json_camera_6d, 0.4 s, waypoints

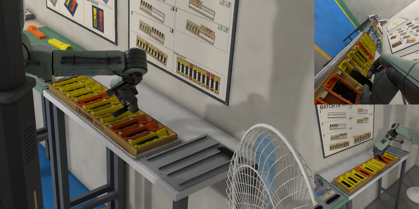R -92 12 1727, 23 76 61, -53 -43 73, 10, tips 22 35 129, 24 75 131, 8 52 81, -13 49 73. Base. Camera 870, 2 -89 -46
{"arm": {"position": [-0.092, 0.012, 1.727], "rotation": [-0.819, 0.488, -0.302, -0.526, -0.429, 0.734], "gripper": 0.010, "thumb": [0.022, 0.035, 0.129], "index": [0.024, 0.075, 0.131], "middle": [0.008, 0.052, 0.081], "ring": [-0.013, 0.049, 0.073]}, "base": [0.000, 0.000, 0.000]}

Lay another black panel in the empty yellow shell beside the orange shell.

{"arm": {"position": [-0.113, 0.015, 1.746], "rotation": [-0.762, 0.540, -0.357, -0.610, -0.415, 0.674], "gripper": 0.000, "thumb": [0.022, 0.038, 0.127], "index": [0.024, 0.072, 0.130], "middle": [0.008, 0.052, 0.081], "ring": [-0.013, 0.049, 0.073]}, "base": [0.000, 0.000, 0.000]}
